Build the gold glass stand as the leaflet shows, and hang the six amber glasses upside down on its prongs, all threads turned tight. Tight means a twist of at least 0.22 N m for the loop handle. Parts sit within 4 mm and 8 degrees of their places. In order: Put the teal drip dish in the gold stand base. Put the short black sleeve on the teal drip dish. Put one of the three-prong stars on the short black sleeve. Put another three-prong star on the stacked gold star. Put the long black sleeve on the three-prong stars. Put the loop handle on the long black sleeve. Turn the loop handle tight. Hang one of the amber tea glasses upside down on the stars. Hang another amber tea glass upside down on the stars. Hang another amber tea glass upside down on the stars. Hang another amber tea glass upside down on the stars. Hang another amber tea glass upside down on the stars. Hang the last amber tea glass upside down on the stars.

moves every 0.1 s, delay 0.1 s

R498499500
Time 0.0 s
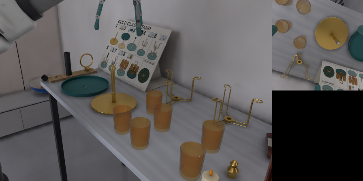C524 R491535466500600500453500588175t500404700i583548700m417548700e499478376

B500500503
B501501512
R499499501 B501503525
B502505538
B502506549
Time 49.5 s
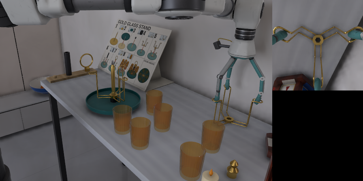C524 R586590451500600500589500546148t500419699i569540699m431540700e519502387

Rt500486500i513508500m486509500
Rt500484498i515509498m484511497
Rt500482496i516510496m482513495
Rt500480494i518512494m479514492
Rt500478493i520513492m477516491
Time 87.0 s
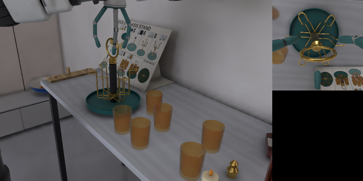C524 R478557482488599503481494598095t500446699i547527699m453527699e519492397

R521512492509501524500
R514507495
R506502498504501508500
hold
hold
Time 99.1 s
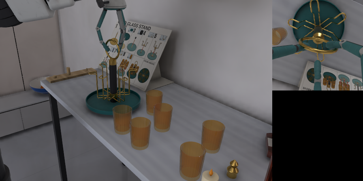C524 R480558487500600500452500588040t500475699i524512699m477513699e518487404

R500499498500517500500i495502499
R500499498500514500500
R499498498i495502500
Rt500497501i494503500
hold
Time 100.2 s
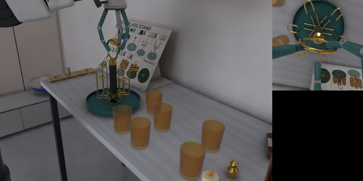C524 R481558486500600499467501594046t500472699i525513699m473516699e518487403

R495487500500475500500t500465498i520519499m485509500e499496500
R497472500501479500500t500474498i521517499m488507500
R503458498501490501500t500497500i510503500
R521454489501507506500t500510502i501495501
R540458479500521511500t500512502i497493501
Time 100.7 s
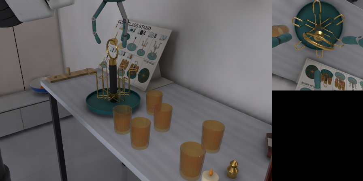C524 R481549486500600500446500584103t500438698i550533698m454526699e518485403

R559471470499532515500
R568485465498538517500
R569505464496541519500
R564524467494542519500
R552545473491541519500
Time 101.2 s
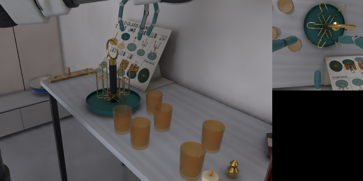C524 R503542475478598503490494599094t500446700i547527699m454527699e518493385

R540561480489539519500
R529572485488536518500
R524576488489534517500
R519573489490531515500
R517566490491528514500
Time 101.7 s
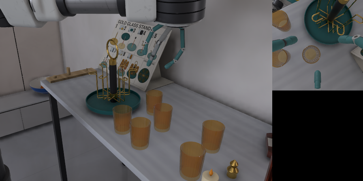C524 R517567467455589507540513591094t500446700i547527699m454527699e517503376

R513552492492522511500
R509537494495516508500
R504521497497509504500
hold
hold
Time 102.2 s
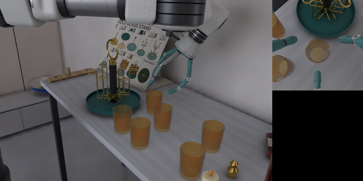C524 R521585465446583512559527576094t500446700i547527699m454527699e517506376

hold
hold
R497505500t500503500i497498500m503499500
R496513500t500505500i496497500m504497500
R495522500t500505500i495497500m504497500
R495526500t500501500i499500500m501500500
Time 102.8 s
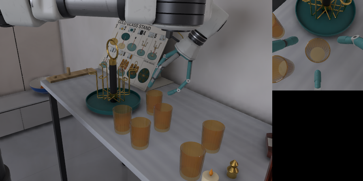C524 R521587465446583512559527576089t500449700i544526699m456525699e517506376

R494528500500499500500t500510499i487493499m513493499
R494527500t500502500i498499500m502499500
R495524500500500500500t500509499i489493499m511493499
R496520500t500496500i505502500m495503500
R496513500
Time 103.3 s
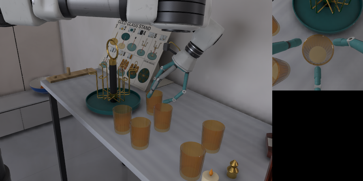C524 R519598466445583512559528576071t500457699i536521699m464521699e518507379

Ri506504501m493504501
Ri502502501
hold
R499499499
Rm501500500
Rt500505500i496497500m504497500
hold
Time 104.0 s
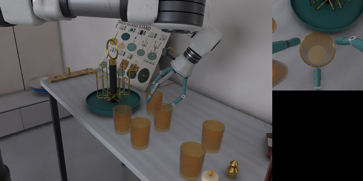C524 R518602466446583512559528576081t500453699i541524700m459524700e518507380

Rt500505500i496497500m504497500
Rt500505500i495498500m505498500
Rt500505500i495498500m505498500
Rt500505500i495498500m505498500
Rt500499500i495497500m501500500
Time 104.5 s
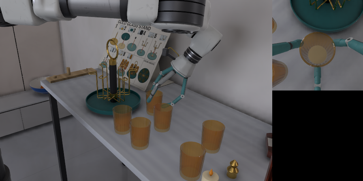C524 R519602466446583512559528576064t500462699i533520700m466520700e518507380

Rt500504500i495497499m505497499
Rt500511498i487492497m513492497
Rt500518496i480488494m521488494
Rt500517496i479487494m522487494
Ri479487494
Rm521488495
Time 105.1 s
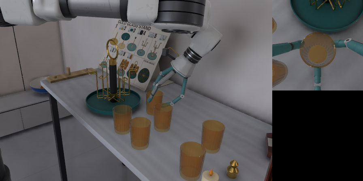C524 R518602466446583512559528576060t500464699i531519699m468518699e518507380

hold
hold
R499488499
R499478500498500499500
R502468503492503492500
R505465508484506483500i480485494m519490495
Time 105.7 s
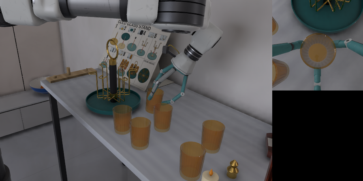C524 R519598466446583511559528575058t500465699i531520699m469517699e518507379

R510469512476510473500
R512477515471512467500e506484542
R514486517469514462500e506482558
R514493518469515459500e503482569
R514500517471515456500i480484494m519491495e499485577
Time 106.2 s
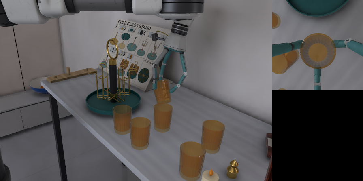C524 R527590469486597480582523553058t500465699i531519699m469517699e520501395

R513506516473515455500
R510515514475514453500
R508523513477513453500
R507527511480511455500
R506527510483509459500e472527578
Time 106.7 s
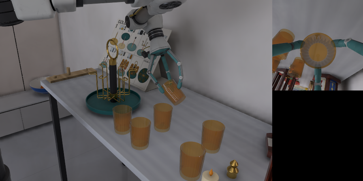C524 R535595473535576444592482534058t500465699i532518699m471518699e515501429

R505522507487506467500e474527561
R503516505491504476500e478523545
R501509502495502486500
R500503500
hold
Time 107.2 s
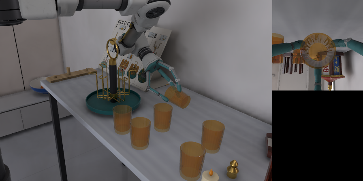C524 R538601474552553433585458532058t500464699i532518699m471518699e508509446

hold
hold
R499507498499500499500
R499515498498500498500m517491496
R499519498497500498500
R499517499
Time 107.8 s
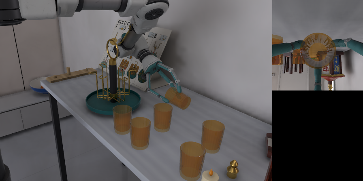C524 R538603474553552433584457533058t500464699i532518699m471518699e507511448

R498511499
hold
hold
hold
hold
hold
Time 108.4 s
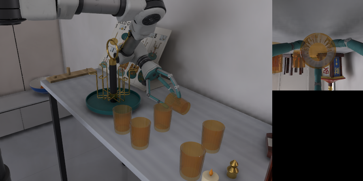C524 R538608473553550432584457534058t500465699i532518699m471518699e506515450

Rt500508499i489492498m508495499
Rt500499500i500500501m501500500
Ri501500500m499500500
Rt500498500i501500500m499501500
Rt500498500i501500500m499501500
Rt500497500i502501500m498501500
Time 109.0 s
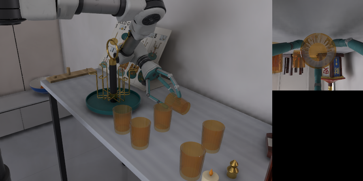C524 R538608474553550432584457534063t500462699i534520700m469519699e506515450

Rt500492500i507504499m492504500
Rt500487500i511506499m487507500
Rt500489501i510506500m488506500
Rt500493501
Ri502501500
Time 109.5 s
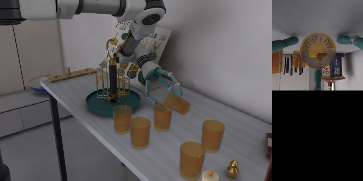C524 R538608474553550432584457534091t500448699i545526700m455526699e506515450

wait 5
R499494500
R498486501
R497473502501500500500e504484495
R497459502503501501500e508475489
R500452499511504503500e516467474
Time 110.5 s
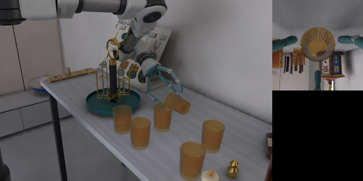C524 R538601474553551432584457533093t500446700i546527699m454526699e507510448

R504455494522509507500
R509464487533514511500
R512473482539517514500
R514480480541519516500
R515484480541520518500
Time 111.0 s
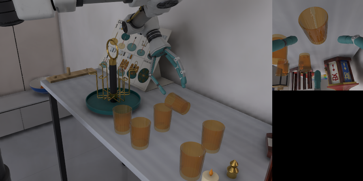C524 R540590472536578449592460505094t500446700i546526699m454526699e516500427

R515488480540522520500
R516492479538523522500
R516496478537523523500
R516499479536523524500
R515504479534524526500
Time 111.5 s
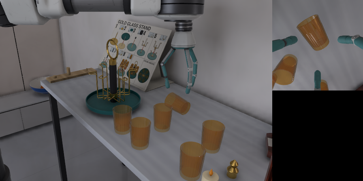C524 R544589466501600493593497463094t500446700i546526699m454526699e519503386

R513510480532524529500
R513515481530523532500
R512520483529521534500
R512521484526519534500
R510520486523517532500
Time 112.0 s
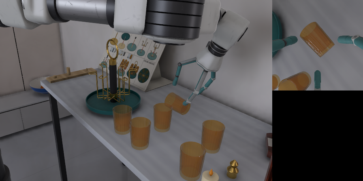C524 R547594462465585540567552447094t500446700i546526699m454526699e514509364

R509515489518514527500
R506510493514510520500
R503504496509507513500
R500501499
hold
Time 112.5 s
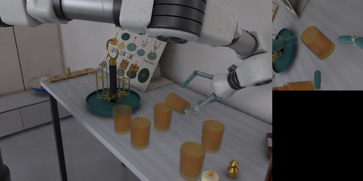C524 R550598460451559564537580453094t500446700i546526699m454526699e516509371

hold
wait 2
R495502501500499500500t500505500i496498500m505498500
R491506505
R489510508t500505500i496498500m504497500
R488512509t500505500i496498500m503498500
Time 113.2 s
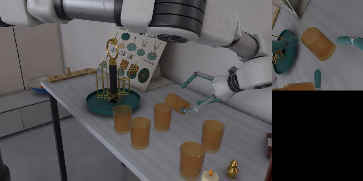C524 R549599460450559564536581454086t500450700i544525699m458525699e516509372

R488512510t500505499i493496499m507496499
R489512509t500518497i478487496m523487496
R490511508t500504500i496497500m504498500
R491510507t500495501i506504502m492504502
R493507505i509508502m490509502
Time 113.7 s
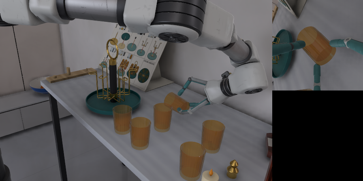C524 R545605464450559564536581454057t500465698i532515698m469515698e517510376

R495503503i505504500m494504500
Ri501501500m499501500
Rt500499500
hold
hold
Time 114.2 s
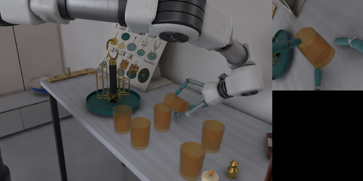C524 R544607466450559563536581454078t500456699i539523700m460523700e518510377

Rt500505500i496497500m504497500
hold
Rt500505500i495497500m504497500
Rt500505500i495498500m505498500
Rt500505500i495497500m505498500
Rt500505500i495497500m505498500
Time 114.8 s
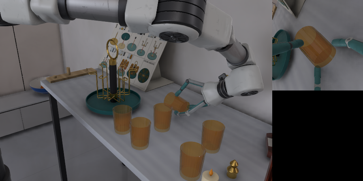C524 R544607466450559564536581454065t500462700i534520700m466520700e518510377

Rt500499500i499500500m505497500
Rt500501500i499499500m501499500
Rt500508499i490494498m508495498
Rt500515497i482490495m516491496
Rt500519495i476487493m522488493
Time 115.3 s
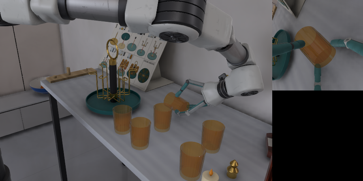C524 R544607466450559564536581454058t500465700i532518700m470517700e518510377

Rt500517496m522488494
Rt500515497
Rt500514497m522488494
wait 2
R498489499m523489494
R498479499500499499500
R496463499503495494500
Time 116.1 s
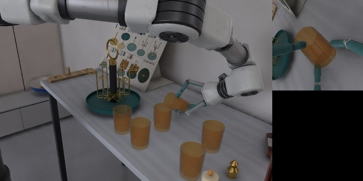C524 R544607466450558564536581454055t500468698i531517699m470517699e518510377

R493452499506490488500t500510498i475490493m523491493
R489445499510482479500t500506499i474491493m524492493
R486444499513476472500i474492493
R484445499516471467500i475493494m523494494
R484447499516468466500i475494494m524495494
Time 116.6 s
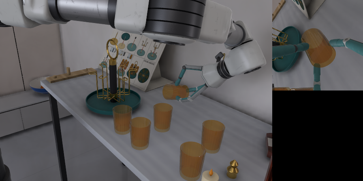C524 R542590466451563561557576468049t500474697i531515699m471515699e513509363

R484447499516466466500t500505499i475494494m524496494
R484448499516465466500i475494494
R484448500515464467500t500504499i475494494
R484448499515464468500
R482449499514463469500t500503500i475495494m525496494
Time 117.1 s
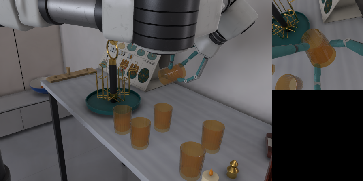C524 R536570465457573554590540517049t500475697i531517699m471516699e509510354

R480453499513462470500
R475461498512461471500t500502500
R470470498511460471500m526497493
R464481497511460472500i474495494
R458489496511459473500t500501500
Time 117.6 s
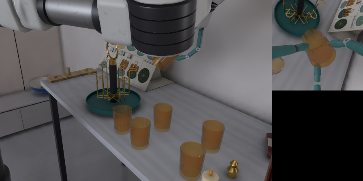C524 R529554464464581546575496566050t500474698i531517699m471516699e508510353

R455495496510458474500i474496494e495506492
R453497496509457475500e497506495
R453499496508456475500i473497494e498505497
R454501496507456476500e499503498
R455505496506456477500e500502500
